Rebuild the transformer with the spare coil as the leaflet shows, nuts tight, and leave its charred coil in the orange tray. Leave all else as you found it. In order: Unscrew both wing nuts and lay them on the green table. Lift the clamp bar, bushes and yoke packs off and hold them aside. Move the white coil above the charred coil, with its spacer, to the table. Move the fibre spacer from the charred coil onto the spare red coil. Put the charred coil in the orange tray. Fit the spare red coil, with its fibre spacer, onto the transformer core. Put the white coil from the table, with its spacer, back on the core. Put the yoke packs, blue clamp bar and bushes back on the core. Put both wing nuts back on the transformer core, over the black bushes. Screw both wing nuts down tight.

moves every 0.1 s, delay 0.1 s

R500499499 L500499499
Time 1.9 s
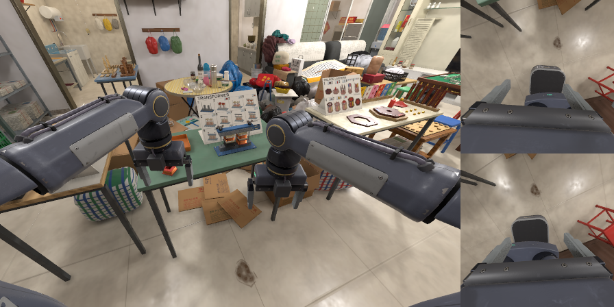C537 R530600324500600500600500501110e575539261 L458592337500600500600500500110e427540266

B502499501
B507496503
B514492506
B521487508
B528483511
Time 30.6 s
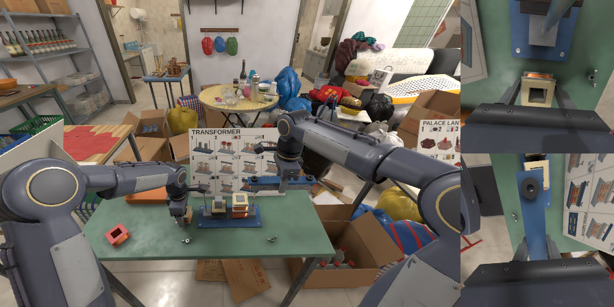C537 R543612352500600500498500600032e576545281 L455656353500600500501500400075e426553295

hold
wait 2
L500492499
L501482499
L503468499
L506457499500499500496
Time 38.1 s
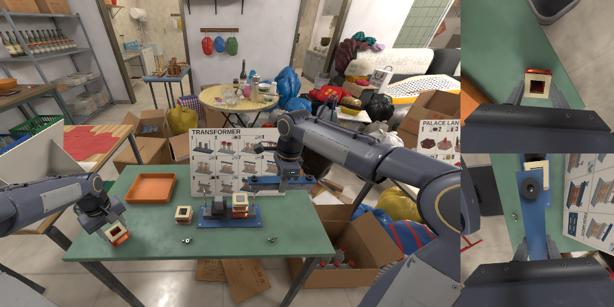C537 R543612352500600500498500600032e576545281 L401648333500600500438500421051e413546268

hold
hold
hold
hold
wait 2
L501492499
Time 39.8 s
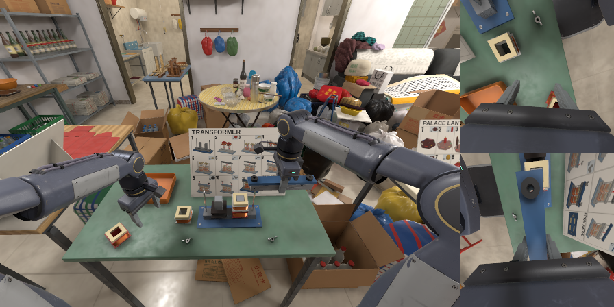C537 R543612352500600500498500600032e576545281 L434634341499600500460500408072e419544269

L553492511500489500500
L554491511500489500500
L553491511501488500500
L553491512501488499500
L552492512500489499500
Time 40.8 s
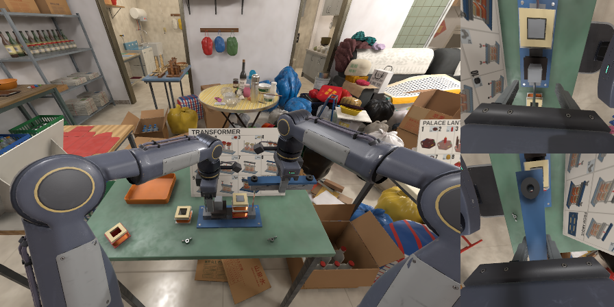C537 R543612352500600500498500600032e576545281 L486631353499600499498499400076e438549294

L511540501
L503532500
L500523499500500500469
L499511499
hold
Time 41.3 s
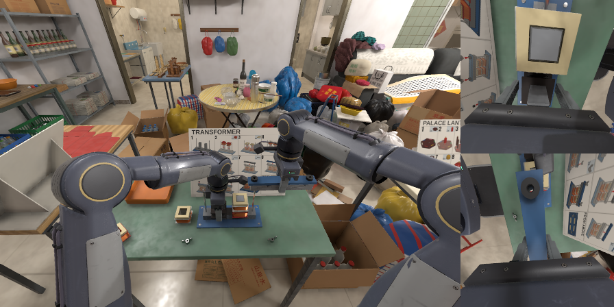C537 R543612352500600500498500600032e576545281 L491647354500600499502499400076e443553301

hold
L500499499
hold
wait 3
L499492499
L499484499
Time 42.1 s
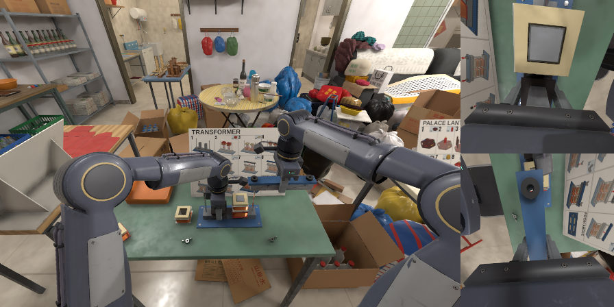C537 R543612352500600500498500600032e576545281 L491648354500600500502500400057e444554302

L500471499
L500461498
L499455499
L499454499
L499453499
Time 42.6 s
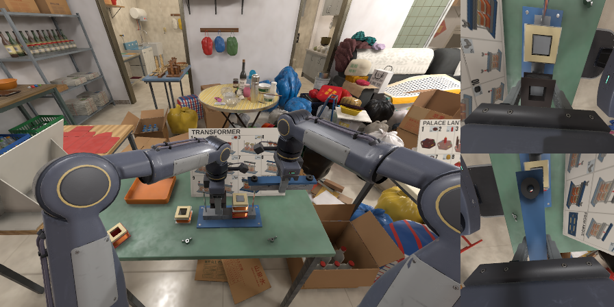C537 R543612352500600500498500600032e576545281 L491631354500600500502500400057e442550297

L497451500
L492451502
L485454504
L476467508
L468480512
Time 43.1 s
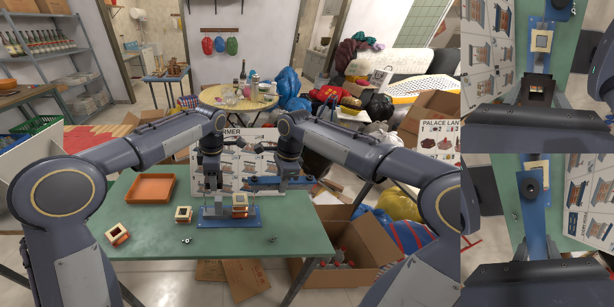C537 R543612352500600500498500600032e576545281 L487607355500600500501500400057e441547292

L460498515
L456510517
L454520517
L455524517
L456526516
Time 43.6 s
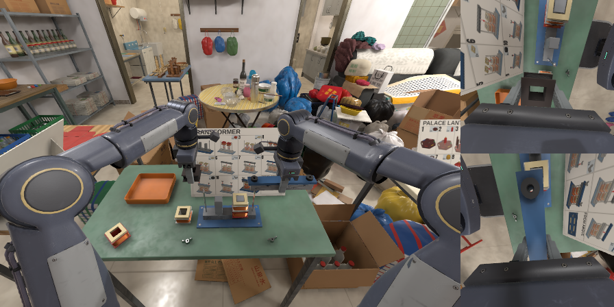C537 R543612352500600500498500600032e576545281 L466610364500600499502499400057e434549292

L457526516
L457526516
L457525516501500500500
L457525516
L457524516
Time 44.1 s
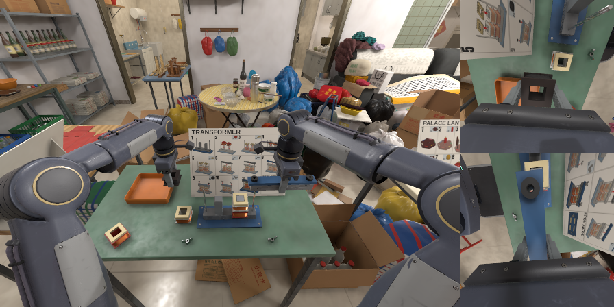C537 R543612352500600500498500600032e576545281 L444625373500600500501500400057e427554296

L456526517
L458525517
L459525516
L461523514
L469518511
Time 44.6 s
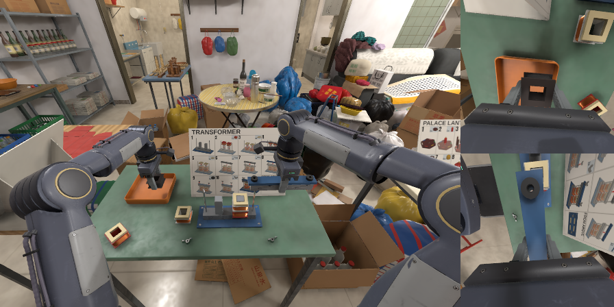C537 R543612352500600500498500600032e576545281 L422639382500600500502500400057e420563304

L478512508
L488505504
hold
L500498499
L500498499
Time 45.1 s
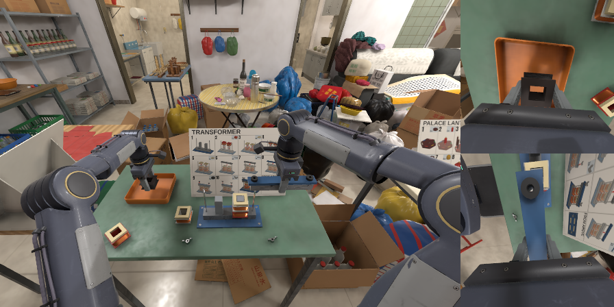C537 R543612352500600500498500600032e576545281 L414644385500600500502500400057e417569308

hold
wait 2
L500504499
L500510499
L500517499
L500520498
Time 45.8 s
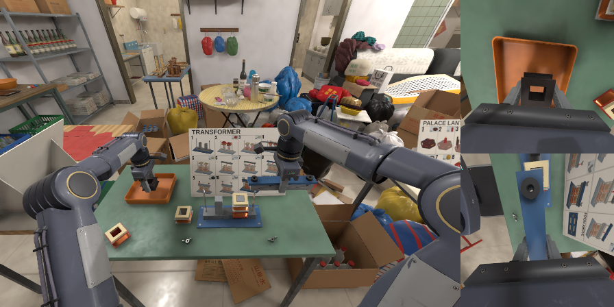C537 R543612352500600500498500600032e576545281 L413647386500600500502500400057e417570309

L500518498
L500513499
L500508499
L500504499500500500519
L500501499
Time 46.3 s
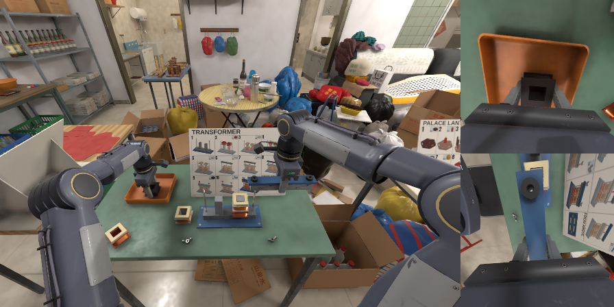C537 R543612352500600500498500600032e576545281 L413655386500600500502500400057e416573310

hold
hold
hold
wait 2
L500492498
L500484498
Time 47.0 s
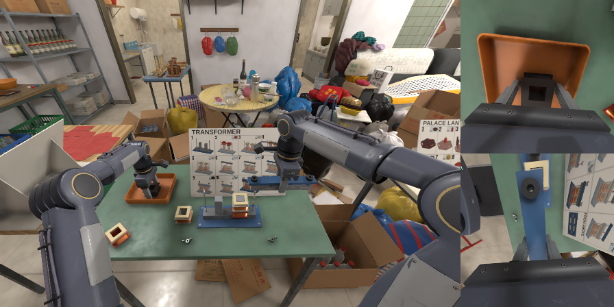C537 R543612352500600500498500600032e576545281 L413655386500600500502500400076e416573310

L500474498
L500469495500501500500
L497474486500505500500
L495482476500509500500
L491492462500513500500
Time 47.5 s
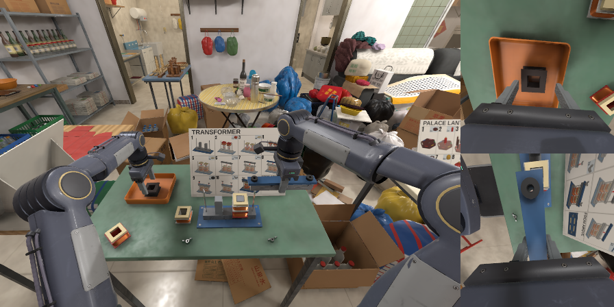C537 R543612352500600500498500600032e576545281 L413643382500600500497500400076e416568306

L489497453500516500500
L488501448500518500500
L488502447500519500500
L488501446500519500500
L488501446499519500500
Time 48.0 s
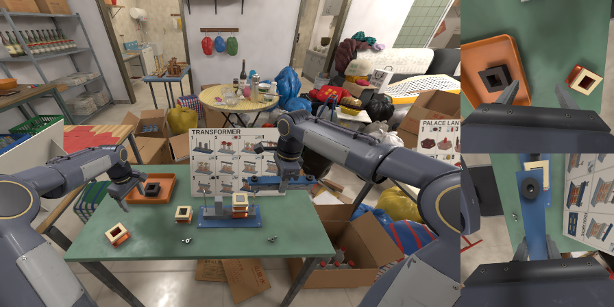C537 R543612352500600500498500600032e576545281 L407643358500600501467501405076e411555287

L489501448499518500500
L489501452499517500500
L492500462500513499500
L494500472500509499500
L497500485500505500500
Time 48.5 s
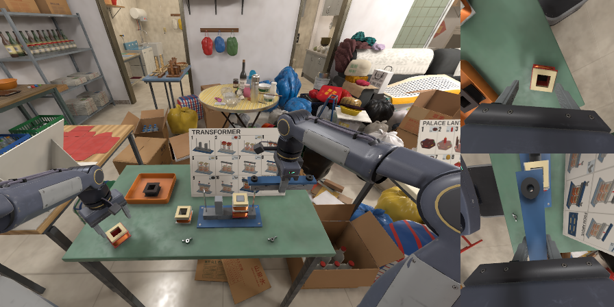C537 R543612352500600500498500600032e576545281 L402644335500600501442501419076e411547268

hold
hold
L499499499
hold
hold
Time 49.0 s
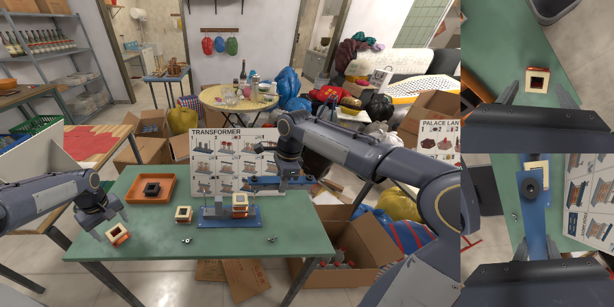C537 R543612352500600500498500600032e576545281 L401644333500600500440500420076e412546265

hold
L501505499
L501511499
L500520498500501500500
L499525499
L500523499
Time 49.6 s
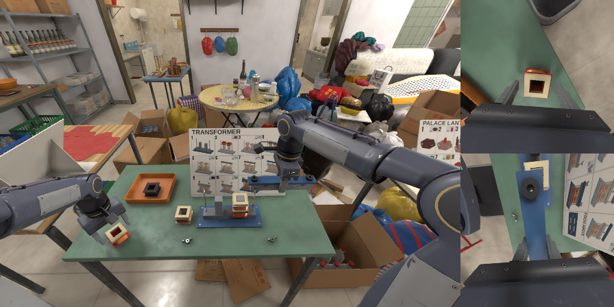C537 R543612352500600500498500600032e576545281 L401650333500600500439500421076e411547267

L500515499500500500469
L500508498
L500504499
hold
L500499499
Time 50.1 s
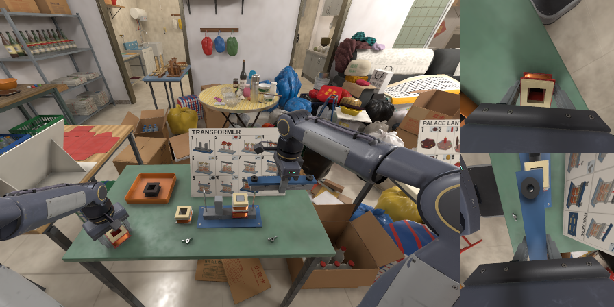C537 R543612352500600500498500600032e576545281 L401657333500600500439500421058e409549271

hold
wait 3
L500492499
L502483499
L507470501500499500500
L513461503500497500500
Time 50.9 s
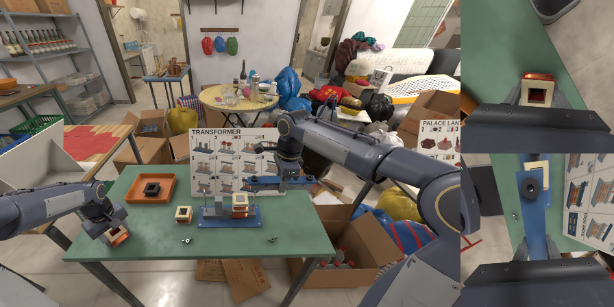C537 R543612352500600500498500600032e577545281 L401654332500600500439500421057e410548270

L524458505500495500500
L534462507500493500500
L543468509500491500500
L546475510500490500500
L549477511500490500500
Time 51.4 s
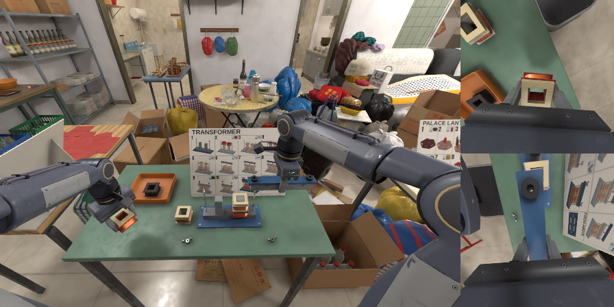C537 R543612352500600500498500600032e576545281 L414635336500600500447500415057e415544264

L550478511500490500500
L549478510500490500500
L548478510500489500500
L548478511501489499500
L548479511501490499500
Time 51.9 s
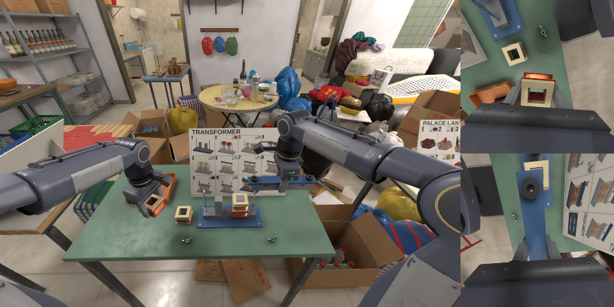C537 R543612352500600500498500600032e576545281 L440624342499600500464499407057e419544269

L549478510500490500500e509505525
L549477510500489500500
L547478510500489500500
L548479510500490499500
L548482511500490500500
